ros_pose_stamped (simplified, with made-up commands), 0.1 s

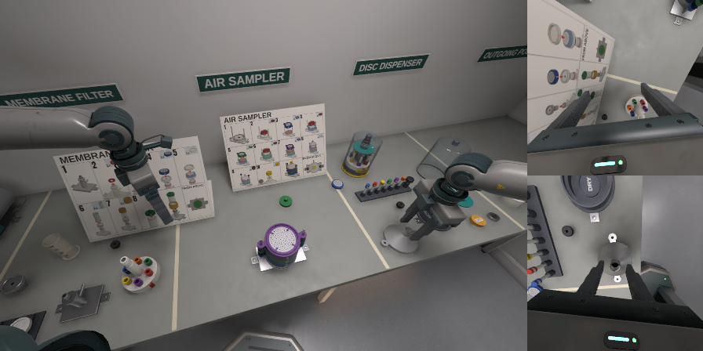R 515 -421 77, 0 0 -100, -99 -13 0, 52. L 456 348 177, 0 0 -100, -73 -69 0, 120. Base. Camera 134 8 676, 68 7 -73, 11 -99 0
right_pose: {position: {x: 0.5149, y: -0.4215, z: 0.0770}, orientation: {x: -0.751, y: 0.660, z: 0.002, w: 0.001}}
right_gripper: {position: 0.0521}
left_pose: {position: {x: 0.4561, y: 0.3476, z: 0.1772}, orientation: {x: 0.918, y: -0.396, z: -0.001, w: 0.002}}
left_gripper: {position: 0.1197}
base: {forward: 0.0000, left: 0.0000, turn_left: 0.000}

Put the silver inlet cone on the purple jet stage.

right_pose: {position: {x: 0.5148, y: -0.4218, z: 0.0625}, orientation: {x: -0.751, y: 0.660, z: 0.001, w: 0.002}}
left_pose: {position: {x: 0.4560, y: 0.3476, z: 0.1771}, orientation: {x: 0.918, y: -0.396, z: -0.001, w: 0.001}}
base: {forward: 0.0000, left: -0.0001, turn_left: 0.000}
